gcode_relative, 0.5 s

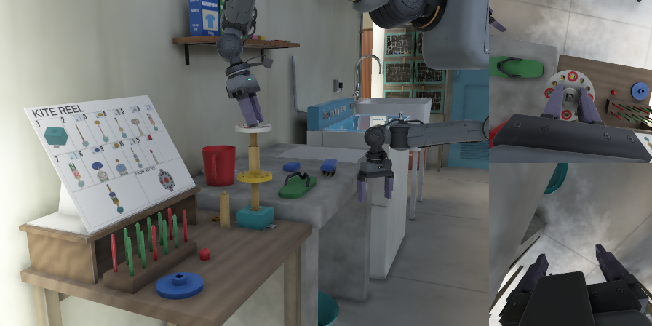R 389 51 704, 0 0 -100, 0 -100 0, 94. L 286 514 1005, -24 -24 -94, -69 72 -1, 30. Base. Camera -897 925 1147, 93 -30 -21, -31 -95 -3

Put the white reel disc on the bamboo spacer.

T2 G91 G1 X0.2 Y0.4 Z-25.1 A0.0 B0.0 C0.0 S0.0
